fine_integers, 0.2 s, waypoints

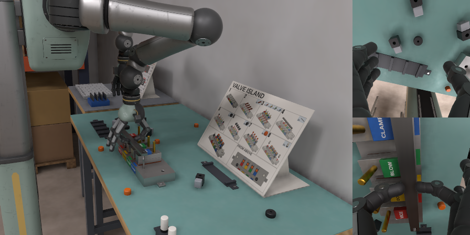R 265 -128 79, 0 1 -100, -100 0 0, 14, tips 0 -18 129, 23 79 145, 0 13 131, -23 78 145. L 347 228 155, 0 0 -100, 23 -97 0, 102, tips 0 61 145, 23 -59 147, 0 -59 147, -23 -59 147. Base. Camera -54 -1141 534, 41 85 -32, 90 -42 4
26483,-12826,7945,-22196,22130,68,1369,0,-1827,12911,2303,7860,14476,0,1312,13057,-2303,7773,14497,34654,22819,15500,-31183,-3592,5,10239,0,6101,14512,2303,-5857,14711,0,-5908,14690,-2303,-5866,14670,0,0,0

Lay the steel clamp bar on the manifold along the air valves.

26483,-12826,6745,-22122,22282,-61,0,0,-401,11964,2303,7885,14496,0,-904,11488,-2303,7903,14489,34676,22847,15489,-31175,-3590,-1,10264,0,6127,14507,2303,-5891,14706,0,-5871,14696,-2303,-5868,14657,41,-46,-1
